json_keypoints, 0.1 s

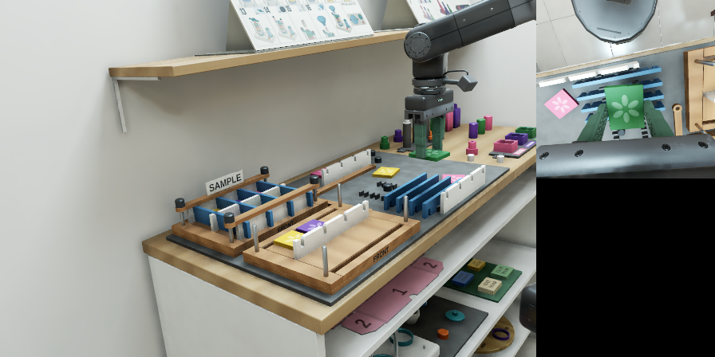R 386 152 137, 0 -1 -100, -27 96 -1, 51. Base. Camera -386 845 414, 88 -36 -30, -40 -91 -9
{"arm": {"points": [385.8, 152.4, 256.6, 395.9, 117.5, 136.8, 376.6, 185.8, 136.3]}, "base": [0.0, 0.0, 0.000]}

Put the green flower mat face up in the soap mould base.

{"arm": {"points": [366.9, 203.5, 257.0, 377.3, 171.4, 136.9, 355.9, 235.9, 137.0]}, "base": [-0.1, 0.1, 0.000]}
